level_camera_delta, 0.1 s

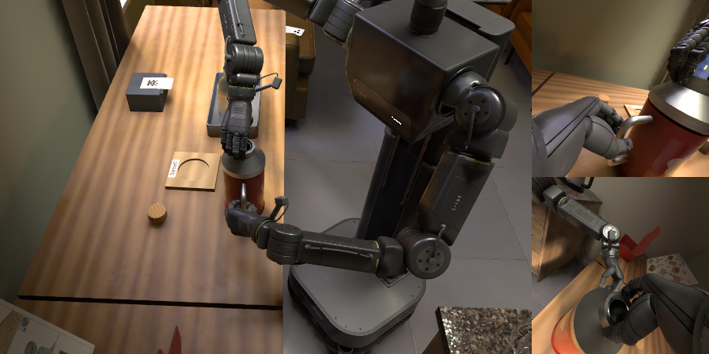R -40 743 769, 0 100 2, -15 2 -99, 48, tips 13 11 105, 17 72 105, 4 72 105, -11 64 102, -23 66 92. L -41 852 679, 2 50 87, 100 1 -2, 12, tips 13 -27 104, 18 -52 105, 3 -51 105, -11 -52 102, -23 -54 91. Base. Camera 964, 1 74 67, 100 -2 0

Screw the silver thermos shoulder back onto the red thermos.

R501504499499566500485t503542484i499473495m500482496r501498500l500500500 L500500500500500500501t500500500i500500500m500500500r500500500l499501500 B500500500
